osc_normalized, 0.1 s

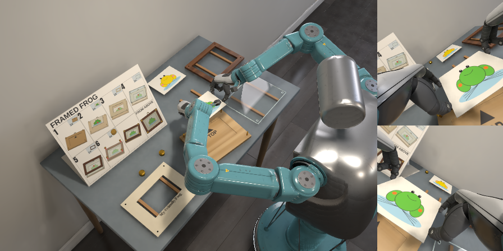R 597 -24 89, 3 19 -98, 99 -11 0, 29, tips 15 16 124, 15 77 125, 6 44 74. L 615 148 90, -1 -19 -98, -100 9 -1, 29, tips 15 -16 124, 15 -77 125, 6 -43 74. Base. Camera 40 830 1234, 39 -46 -80, -77 -64 -1

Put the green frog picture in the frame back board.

[-0.130, 0.060, -0.005, -0.009, -0.011, -0.030, 0.41, 0.007, 0.002, 0.006, 0.000, 0.000, 0.000, 0.000, 0.000, 0.000, -0.110, 0.057, 0.002, -0.002, -0.001, -0.029, 0.40, 0.000, 0.000, 0.000, 0.000, 0.000, 0.000, 0.000, 0.000, 0.000, 0.000, 0.000, 0.000]
